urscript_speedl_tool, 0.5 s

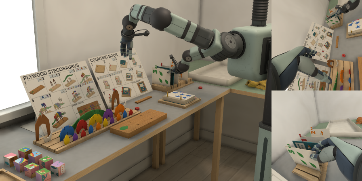R 216 565 2233, -67 50 55, 64 -1 77, 7, tips 12 30 105, 20 49 105, 6 49 105, -8 34 55. L -37 369 1777, 0 100 -1, 22 -1 -98, 81, tips 13 10 103, 18 -89 104, 3 -89 105, -11 -90 102. Base. Camera 694, 0 30 96, 100 0 0

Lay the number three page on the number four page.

speedl(in_tool([-0.001, 0.001, -0.001, 0.00, 0.00, 0.00]), a=5) # right
rq_move(254) # right
set_thumb([0.000, 0.012, 0.000]) # right
set_index([0.000, -0.010, 0.000]) # right
set_middle([-0.001, -0.010, 0.000]) # right
set_ring([0.000, 0.000, 0.000]) # right
speedl(in_tool([0.000, 0.000, 0.000, 0.00, 0.00, 0.00]), a=5) # left
rq_move(0) # left
set_thumb([0.000, 0.000, 0.000]) # left
set_index([0.000, 0.000, 0.000]) # left
set_middle([0.000, 0.000, 0.000]) # left
set_ring([0.000, 0.000, 0.000]) # left
set_base([0.000, 0.000, 0.000])
